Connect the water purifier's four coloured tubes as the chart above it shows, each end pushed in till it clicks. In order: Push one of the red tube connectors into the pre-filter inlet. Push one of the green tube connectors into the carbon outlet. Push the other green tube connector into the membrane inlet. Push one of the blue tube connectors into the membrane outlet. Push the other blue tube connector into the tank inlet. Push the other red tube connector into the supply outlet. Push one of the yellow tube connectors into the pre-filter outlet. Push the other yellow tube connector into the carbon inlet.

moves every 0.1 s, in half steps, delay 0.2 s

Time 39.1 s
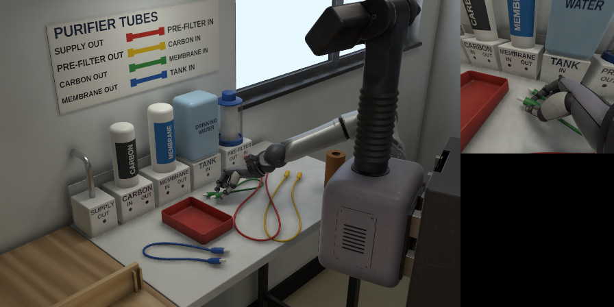C525 R493687583446574459439500579002t514530604i514551605m506537553r491535548e598626572

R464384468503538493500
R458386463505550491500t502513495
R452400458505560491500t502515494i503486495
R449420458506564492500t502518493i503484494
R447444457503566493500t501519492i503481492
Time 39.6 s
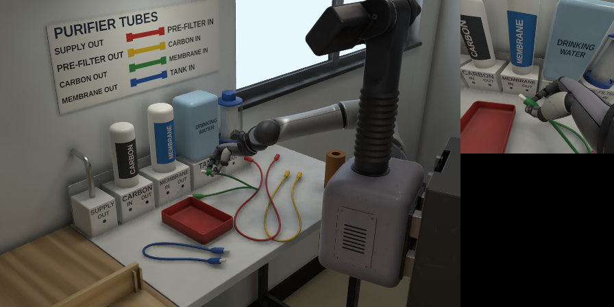C525 R487668579443577470455501589003t514529605i513551605m506538553r491536547e597622572

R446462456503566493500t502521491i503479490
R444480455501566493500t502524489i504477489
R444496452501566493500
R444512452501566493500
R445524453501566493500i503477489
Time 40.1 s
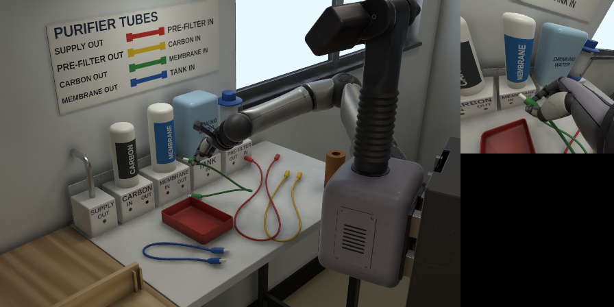C525 R476656572441581499499500600002t514530604i513551605m506538553r491536547e573607571

R444538455499566492500e352514432
R443552456498566493500
R440568459498562493500
R439580464498556493500
R442584473497546495500
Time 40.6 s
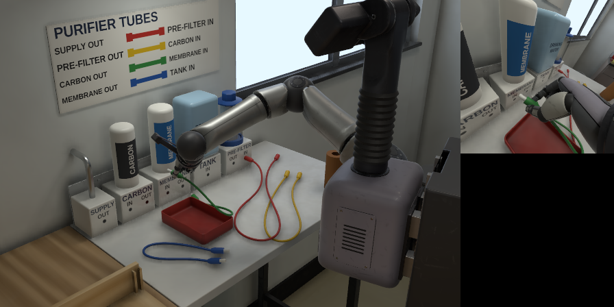C525 R464663564453584527549500587002t513530604i513551605m506538553r491536547e542605558

R447580483498536496500
R455570495497526497500t504523490
R460556501498516499500
R469542506500510500500
R480530509t504520492i504480492
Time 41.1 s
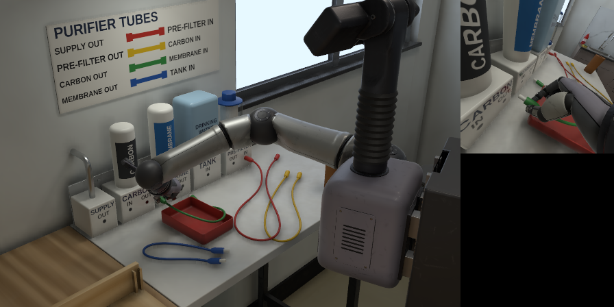C525 R453678560465586537571499570002t513530604i513551605m506538553r491536547e521619542

R488516508t502513495i502487495r500501500
Rt502510497i502490497
hold
hold
hold
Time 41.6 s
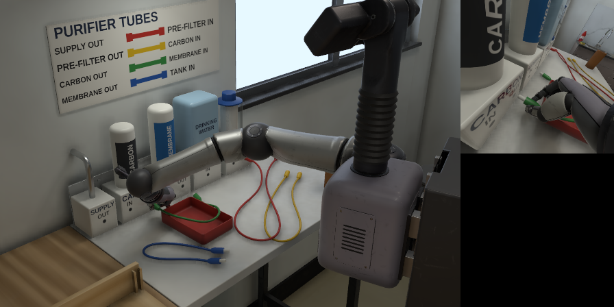C525 R449685562467586538574499567003t514529604i513551605m506538553r491537547e517626535

hold
hold
hold
hold
hold
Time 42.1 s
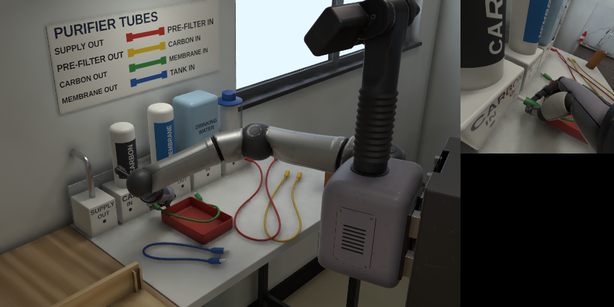C525 R449685562467586538574499567003t514529604i514552605m506538553r491537547e517626535

hold
hold
hold
hold
hold
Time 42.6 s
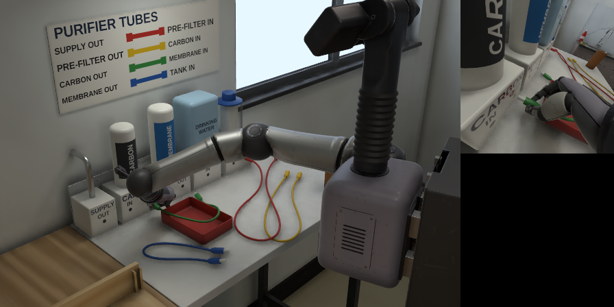C525 R449685562467586538574499567003t514529604i514552605m506538553r491537547e517626535

hold
hold
hold
hold
hold
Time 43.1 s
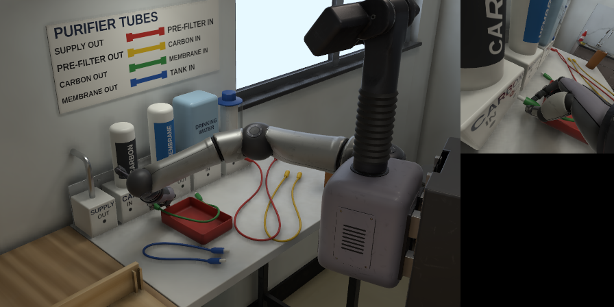C525 R449685562467586538574499567003t514529604i514552605m506538553r491537547e517626535

hold
hold
hold
hold
hold
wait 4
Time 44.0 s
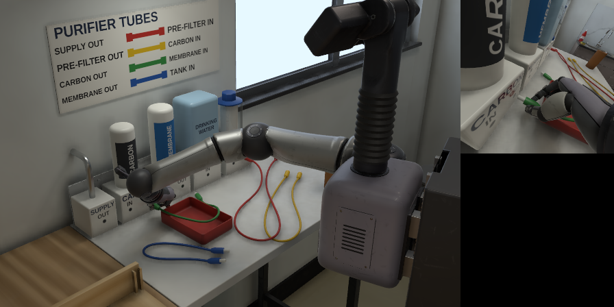C525 R449685562467586538574499567003t514529604i514552605m506538553r491537547e517626535

Rt503510497i501489496
hold
hold
hold
R501500498500498500500
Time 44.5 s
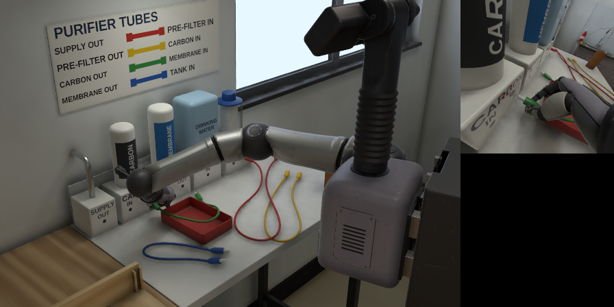C525 R449685562467586538574499567003t514529604i513551605m506538553r491537547e517626535

R504504501500490500500e509502520
R507506503501482498500e516496531
R507506503501482498500e516492528
hold
hold
